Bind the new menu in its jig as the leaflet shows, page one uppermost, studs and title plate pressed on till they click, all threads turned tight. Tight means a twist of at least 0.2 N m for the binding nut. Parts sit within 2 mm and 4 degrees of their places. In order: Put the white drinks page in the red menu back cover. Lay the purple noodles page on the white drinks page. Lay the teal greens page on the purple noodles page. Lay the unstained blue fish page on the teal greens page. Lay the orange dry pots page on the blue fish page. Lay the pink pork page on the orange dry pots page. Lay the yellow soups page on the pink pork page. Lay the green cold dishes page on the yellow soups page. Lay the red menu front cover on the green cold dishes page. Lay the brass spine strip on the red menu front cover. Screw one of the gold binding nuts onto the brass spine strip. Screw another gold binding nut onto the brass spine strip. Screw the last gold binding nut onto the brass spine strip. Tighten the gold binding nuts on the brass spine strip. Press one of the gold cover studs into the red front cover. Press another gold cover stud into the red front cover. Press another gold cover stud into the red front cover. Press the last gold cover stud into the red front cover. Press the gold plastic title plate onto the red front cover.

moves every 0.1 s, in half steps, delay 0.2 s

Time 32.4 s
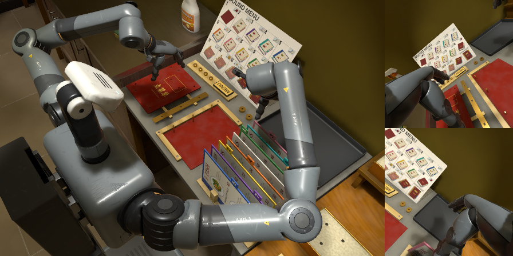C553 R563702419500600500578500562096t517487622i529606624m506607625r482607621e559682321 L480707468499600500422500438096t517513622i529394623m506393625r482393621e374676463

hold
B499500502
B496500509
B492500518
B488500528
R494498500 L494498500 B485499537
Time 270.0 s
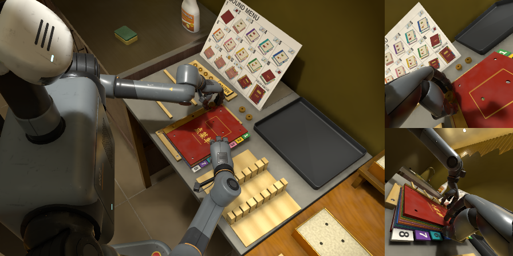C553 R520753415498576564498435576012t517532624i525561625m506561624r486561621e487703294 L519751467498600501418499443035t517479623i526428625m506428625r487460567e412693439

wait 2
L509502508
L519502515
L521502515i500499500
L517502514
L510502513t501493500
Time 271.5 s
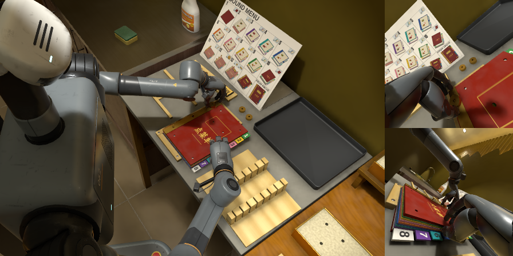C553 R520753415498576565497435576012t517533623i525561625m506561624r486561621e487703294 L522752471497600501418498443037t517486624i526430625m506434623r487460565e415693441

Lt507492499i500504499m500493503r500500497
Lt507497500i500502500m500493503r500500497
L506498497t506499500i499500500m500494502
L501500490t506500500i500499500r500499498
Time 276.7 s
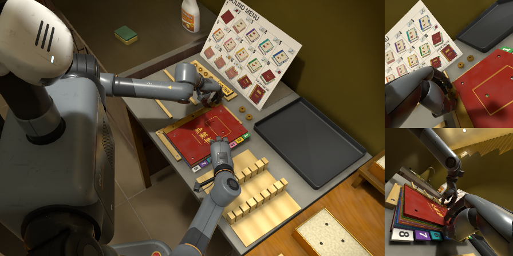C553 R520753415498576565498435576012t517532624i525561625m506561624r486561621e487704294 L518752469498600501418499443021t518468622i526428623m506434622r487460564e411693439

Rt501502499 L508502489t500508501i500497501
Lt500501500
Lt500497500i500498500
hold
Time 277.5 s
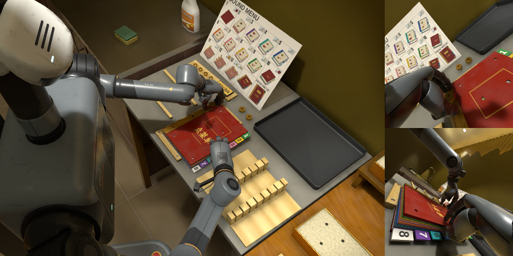C553 R520753415498576564498435576012t517532623i525561625m506561624r486561621e487704294 L519751467498600501418499443041t517482624i526425625m506425625r487460566e412693439

L520502514t502476494i499512498m500511497
Rt501502500 L514500514t502476494i499507498m500506498r500500497
L510500518t500497500i501493501m500493502r500500503
L507502521t500497500i501490502m500491503
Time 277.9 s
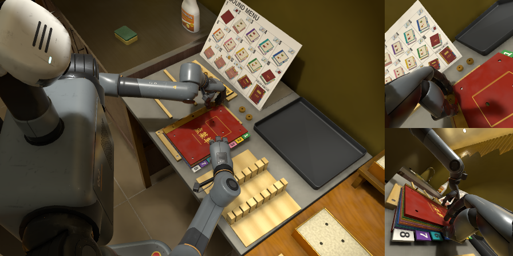C553 R519753415498576565497435576012t516532623i525561625m506561624r486561621e487704294 L522752469497600501418498443028t517481623i525437623m506436622r487460564e415694440

L503502523t499494500
Rt501502500 Lt499489500
Lt499486499
Lt499484498
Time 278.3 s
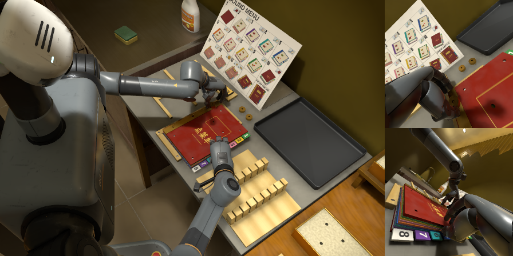C553 R520753415498576565498435576012t517533624i525561625m506561624r486561621e487704294 L522752471497600501418498443043t518488624i526429624m506428624r487460567e415693441

L503502508t499483498
Rt501501500 Lt499482497
Lt498481497
Lt498483497i500497500m500497500
L499502504t498483497
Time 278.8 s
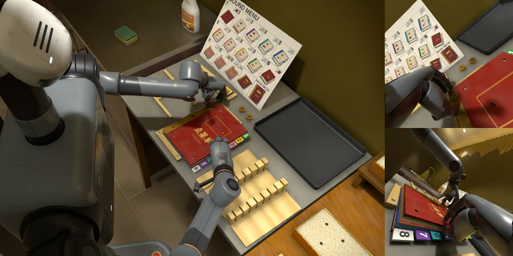C553 R520753415498576565498435576012t517533624i525561625m506561624r486561621e487704294 L522752471497600500418498443042t518486624i526428624m506428624r487460567e415693441

L491502497t498482497
L484500496i500499500
L480500497
L486502500
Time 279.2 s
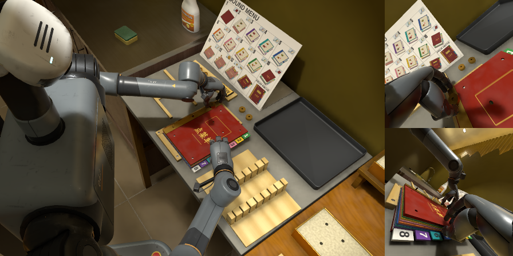C553 R520753415498576565498435576012t517533624i525561625m506561624r486561621e487704294 L521752470497600501418498443039t516481623i526424625m506425624r487460567e414693440

Rt500501499 Lt501495499i499508500
Lt502499499i499510499
Lt502502500i499512499
Lt502503501i499513499
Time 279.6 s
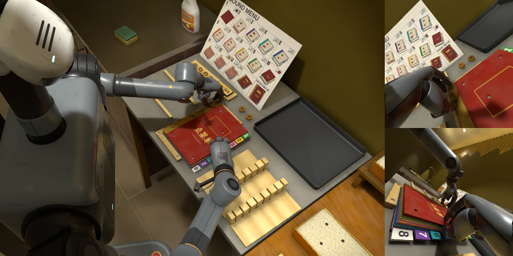C553 R520753415498576564498436576012t517532624i525561625m506561624r486561621e487704294 L518752470498600501418499443033t515471622i527418625m506425624r487460567e411693439

L496500499t502504501i499514498
Lt502505501i499514498
Lt502505501i499515498
L494498497t501505501i499516497
L494482497t500505501i498517497
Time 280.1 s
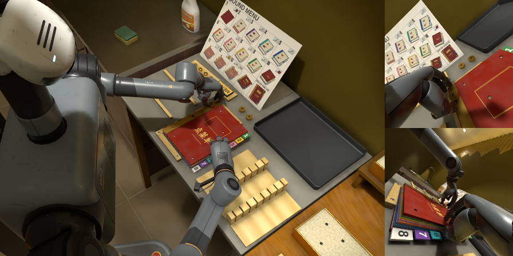C553 R520754415498576564498436576012t517532623i525561625m506561624r486561621e487704294 L519752470498600501418499443037t517476623i527419625m506425624r487460567e411693439

Rt500502500 L499462496t500504501i498518497
L524452498t499502500i500499501e519488521
L557458499t499500500i501491502
Rt501502500 L586478501i501490502
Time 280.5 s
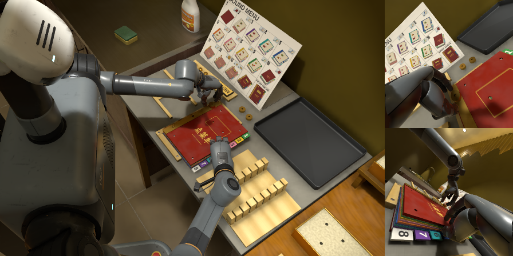C553 R520754415498576564498436576012t517532623i525561625m506561624r486561621e487704294 L518748470498600501418499443034t518481624i525436622m506425624r487460567e411692440

L603502500
L600526501
Rt501502500 L591542499i500499500
Rt501502500 L565546499
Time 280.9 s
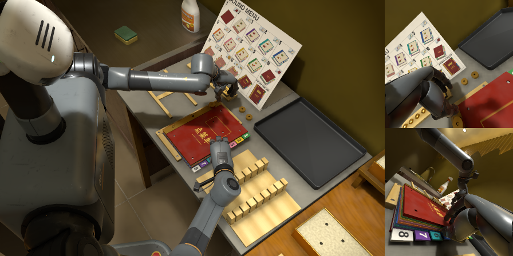C553 R520753415498576564498435576012t516532624i525561625m506561624r486561621e487704294 L535743470498600501418499443040t517482624i526426625m506425624r487460567e426693444

L541538498
L518522498
L506508500
hold
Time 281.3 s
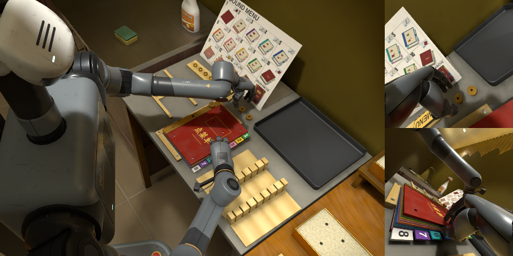C553 R520754415498576564498436576012t517533624i525561625m506561624r486561621e487704294 L550752470497600501418498443040t517481624i526425625m506425624r487460567e442696441

hold
hold
L497512500
L497524500
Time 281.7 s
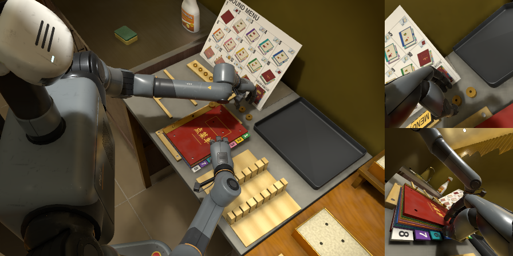C553 R520754415498576564498436576012t517533624i525561625m506561624r486561621e487704294 L551753470498600501418499443040t517481624i526425625m506425624r487460567e443696441

L497528500
L500526500
L500526500
L500520500
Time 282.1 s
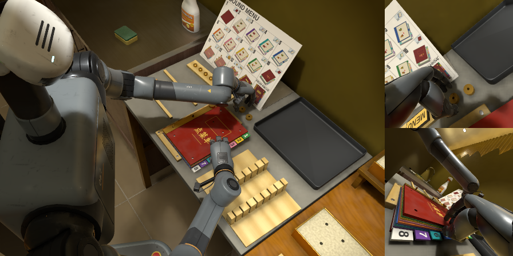C553 R520753415498576564498436576012t517533624i525561625m506561624r486561621e487704294 L550757470498600501418499443040t517481624i526425625m506425624r487460567e443697440

Rt501501499 L499510501
hold
hold
hold
Lt500496500i500503500m500502500
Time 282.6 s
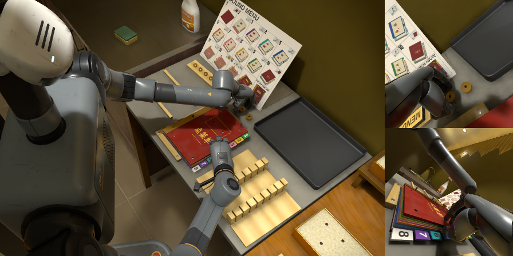C553 R520754415498576564498436576012t517532624i525561625m506561624r486561621e487704294 L550761470498600501418499443040t517481624i526425625m506425624r487460567e444698438

Rt501502500 Lt500494500i500505500m500504500
hold
Lt500495500i499505500m500504501
Lt500495500i499505500m500504501
Lt500495500i499506500m500505500
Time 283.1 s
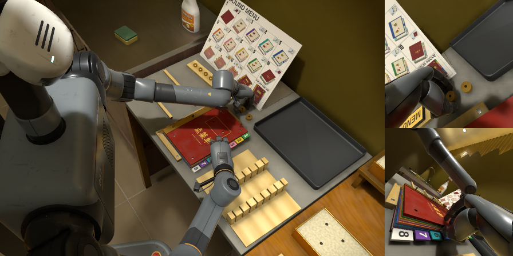C553 R520754415498576565498435576012t517532623i525561625m506561624r486561621e487704294 L550761470498600501418499443031t517477624i526429625m506429624r487460567e444698438

Lt500495500i499506500m500506500
L501504501t500494500i499506500m500506500
Lt500498499i500501499m500506499
L500504500i500500499m500506499
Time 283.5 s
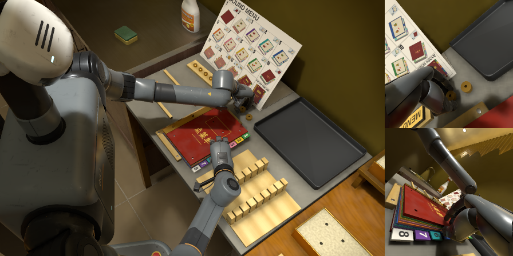C553 R520753415498576565498435576012t517532624i525561625m506561624r486561621e487704294 L550761470498600501418499443022t516473624i525435625m506435625r487460567e444698438

Lt501492498i500505499m500502499
Lt501484496i499510498m500504498r500500498
L500500500t502477494i499513497m500506497r500500497
Rt502502500 L500488500t503477493i499513496m500508496r500500497
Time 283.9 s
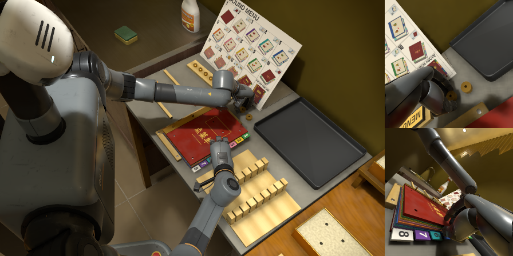C553 R520754415498576565498435576012t517532624i525561625m506561624r486561621e487704294 L550761470498600501418499443018t516472624i525436625m506439625r487460567e444698438

L496472499i499514496r500500497
L479456493t503485496i499511497m500505498r500500497
L455452483r500500497e446488517
L433454474t503484495i499512496r500500497
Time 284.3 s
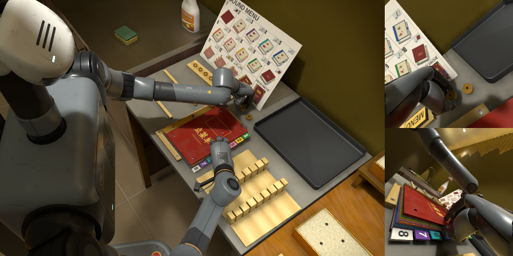C553 R520754415498576564498435576012t517533624i525561625m506561624r486561621e487704294 L549757469498600501418499443016t516470624i525436625m506439624r487460563e443697439

Rt500502499 L421458470t503482495i499513496m500506498r500500497
L415460467t503480494i499514496m500507497
L413458465t503479493i499514495r500499498
L412464464
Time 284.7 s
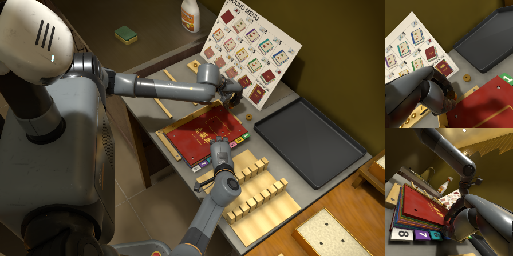C553 R520754415498576564498436576012t517533624i525561625m506561624r486561621e487704294 L535747464498600502418500443016t516471624i525436625m506440624r487460559e428695441

Rt501502500 L411472465r500499499
L408488465
L406504464r500499499e411472468
L408516463e412470461
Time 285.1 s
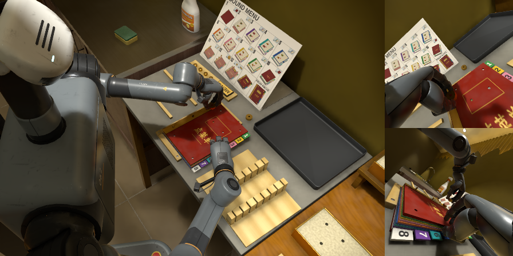C553 R520754415498576564498435576012t517532623i525561625m506561624r486561621e487704294 L516740456499600502418500443016t516470624i525436625m506440624r487459557e408692439

L408522463e415468453
L409524464e420466447
L415524467t503485496i499511497m500504499r500499500e427464446
L433518474
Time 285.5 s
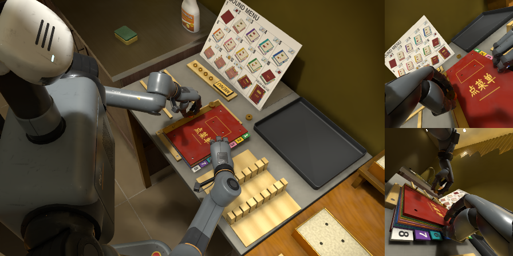C553 R520754415498576564498435576012t517532624i525561625m506561624r486561621e487704294 L498742449498600501418499443016t516470624i525436625m506440624r486458557e389685430

L455512483m500504498
L479506493
Li499512496
hold
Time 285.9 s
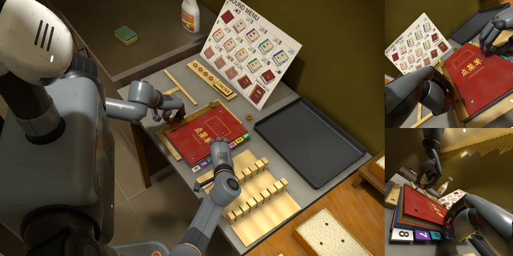C553 R520753415498576565498435576012t517532624i525561625m506561624r486561621e487704294 L483746443498600501418499443017t517471624i525435625m506439624r486457557e377679420

hold
hold
L497502500497500497500
L494504500494500494500
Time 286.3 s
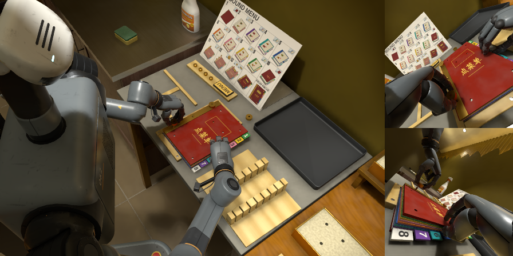C553 R520754415498576564498435576012t517532624i525561625m506561624r486561621e487704294 L483746443498600501418499443017t516471624i525436625m506439624r486457557e376679420

L494506500494500494500
L496508499496500493500
L499506499
L500504500
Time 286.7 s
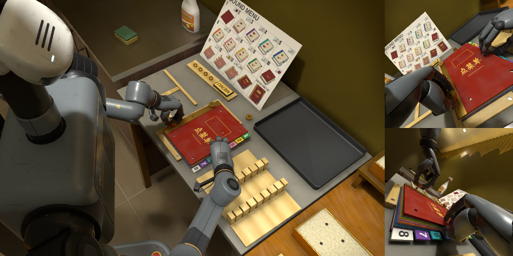C553 R520754415498576564498435576012t517532624i525561625m506561624r486561621e487704294 L482747442502600497417500444017t516471624i525436625m506439624r486457557e375678419

L500504500
L499504501
L499504501
hold
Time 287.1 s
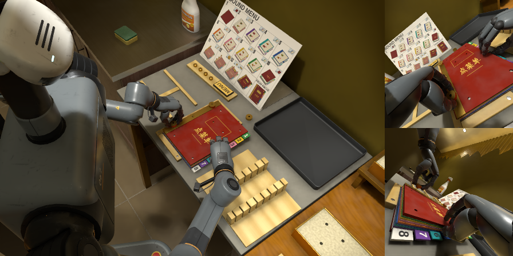C553 R520754415498576564498436576012t517533624i525561625m506561624r486561621e487704294 L482749442503600497417501444017t516471624i525436625m506439624r486457557e375678417

L500502500
hold
L500500500
hold
hold
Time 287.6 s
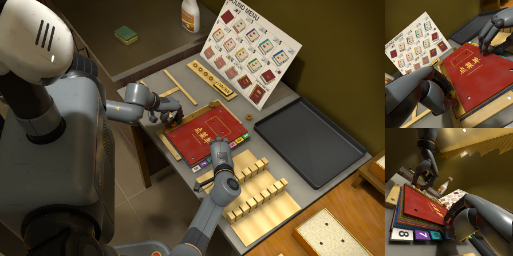C553 R520754415498576564498435576012t517532624i525561625m506561624r486561621e487704294 L482749442503600497417501444017t516471624i525436625m506439624r486457557e375678417

hold
L500502500499500501500
L500504500
L499504501
L499504501500504500500
L501502501500528500500
L501500501500554500500t502484495i499513496
